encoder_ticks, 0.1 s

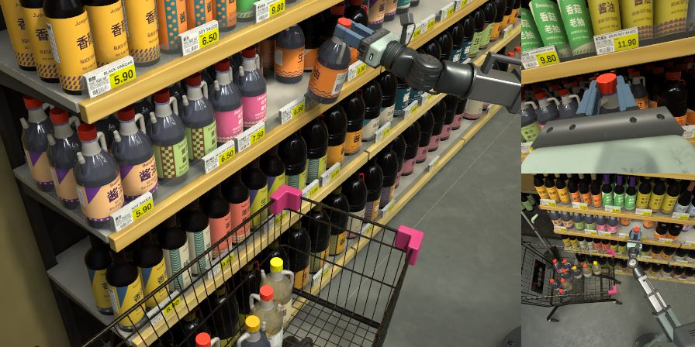R joints -84 101 92 90 85 38 87, 275 816 1180, 69 69 21, 71 -71 0, 32. Camera -976 1124 1708, 80 -7 -60, -8 -100 0
1097,3202,92,90,3015,2477,3035,32

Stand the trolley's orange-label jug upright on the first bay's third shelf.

1100,3199,93,91,2991,2475,3058,1
